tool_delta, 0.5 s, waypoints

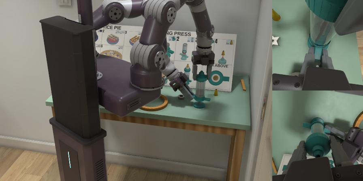R 288 724 1487, -1 100 -1, -100 -1 -6, 54. L 248 838 1502, 62 74 -25, -37 0 -93, 17. Base. Camera 1679, -1 47 88, 100 2 0

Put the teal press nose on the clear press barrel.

R499500499500500525495 L500500500500500500483 B500500500
